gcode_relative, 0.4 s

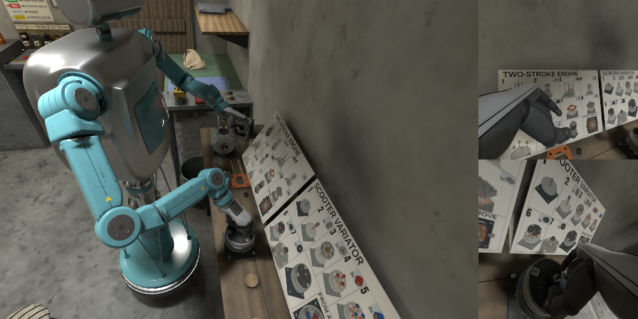R 460 -259 99, 3 -2 -100, 84 -55 3, 20, tips 17 22 107, 17 71 108, 6 43 74. L 432 90 231, 19 -72 -67, -97 -25 0, 15, tips 15 -26 124, 15 -69 125, 6 -44 74. Base. Camera 445 -732 836, -1 75 -66, 100 6 6

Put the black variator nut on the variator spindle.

T1 G91 G1 X0.0 Y-0.3 Z31.5 A0.0 B0.0 C0.0 S20.6
T2 G91 G1 X0.0 Y0.0 Z0.0 A0.0 B0.0 C0.0 S15.2
